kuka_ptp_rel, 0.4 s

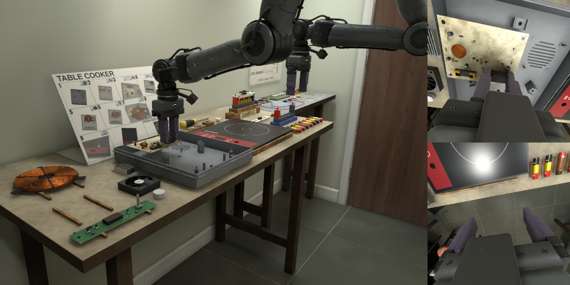R joints -30 3 -4 128 6 -98 -1, 261 -240 1001, 0 0 -100, 0 -100 0, 94. L joints 13 -4 -7 67 17 -80 -10, 490 189 876, -1 0 -100, 0 -100 0, 31. Torso joints 656. Base. Camera -253 939 1195, 57 -76 -30, -80 -61 2

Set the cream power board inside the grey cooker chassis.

R: PTP_REL {A1 0.01, A2 -0.02, A3 0.08, A4 0.01, A5 0.00, A6 -0.02, A7 -0.08}
L: PTP_REL {A1 0.25, A2 -0.30, A3 0.20, A4 -1.35, A5 -0.23, A6 1.11, A7 0.17}
L: GRIP(1.4)
